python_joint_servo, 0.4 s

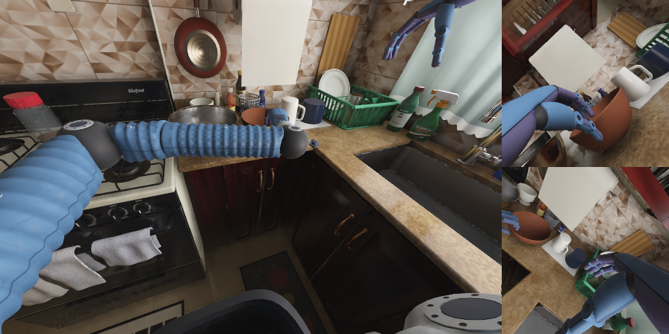R joints 29 103 14 102 102 -84 15, 528 -647 1239, 0 0 -100, 100 0 0, 116, tips 15 -27 139, 23 111 142, 6 111 142, -11 111 137. L joints 97 -1 -91 104 5 -96 91, 682 -321 980, 72 -12 -68, -67 12 -73, 29, tips 15 -20 144, 23 -64 143, 6 -64 142, -10 -65 137. Torso joints 236. Camera 137 -28 1287, 71 -28 -64, -32 -95 5
right.servo_j([0.506, 1.799, 0.237, 1.785, 1.774, -1.472, 0.263])
right.gripper.move(0.116)
right.move_thumb(0.015, -0.027, 0.139)
right.move_index(0.023, 0.111, 0.142)
right.move_middle(0.006, 0.111, 0.142)
right.move_ring(-0.011, 0.111, 0.137)
left.servo_j([1.701, -0.019, -1.588, 1.822, 0.090, -1.671, 1.588])
left.gripper.move(0.029)
left.move_thumb(0.015, -0.020, 0.144)
left.move_index(0.023, -0.064, 0.143)
left.move_middle(0.006, -0.064, 0.142)
left.move_ring(-0.010, -0.065, 0.137)
torso.move(0.236)

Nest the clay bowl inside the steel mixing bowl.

right.servo_j([0.507, 1.796, 0.234, 1.787, 1.770, -1.471, 0.264])
left.servo_j([1.674, -0.018, -1.614, 1.798, 0.060, -1.646, 1.606])
left.gripper.move(0.030)
left.move_thumb(0.015, -0.019, 0.144)
left.move_index(0.023, -0.065, 0.143)
left.move_middle(0.006, -0.065, 0.142)
torso.move(0.239)
